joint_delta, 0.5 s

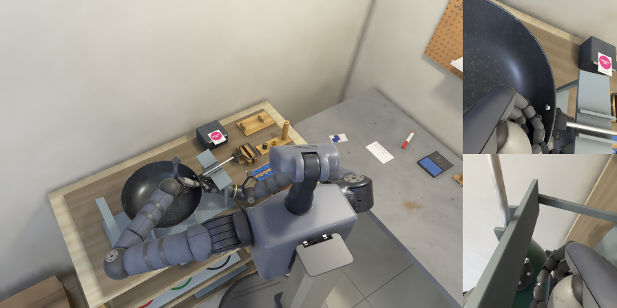R joints 54 10 -113 74 79 49 94, 447 186 148, -21 89 41, 95 29 -15, 0, tips 17 35 106, 19 55 108, 6 44 67, -10 41 60, -21 40 55. L joints 20 72 -36 127 65 -51 108, 445 201 178, 5 -84 -54, -69 -42 59, 0, tips 17 -40 106, 19 -50 107, 6 -45 63, -10 -42 57, -22 -42 52. Torso joints 728. Base. Camera -417 386 1478, 58 -22 -78, -33 -94 2

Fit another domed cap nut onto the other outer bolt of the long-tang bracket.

R523511508545528479474500t500501500i500498499m500500501r500500500l501500501 L500498499500497499501500t503485491i503512491m500499499r500499499l500500500
